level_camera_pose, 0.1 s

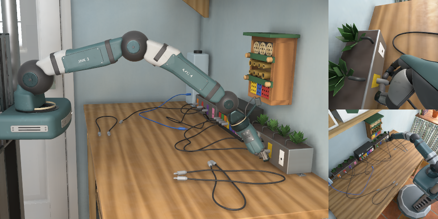R 363 443 1299, 60 56 57, 12 64 -76, 6, tips 17 33 106, 17 63 110, 6 45 63. Base. Camera 479, 0 22 97, 100 -2 0
R591611575560556557512564424006t500500500i500500500m500500500 B500500500

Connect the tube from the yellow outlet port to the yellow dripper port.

R591611575560556557513564424033t498481502i497520498m500499506
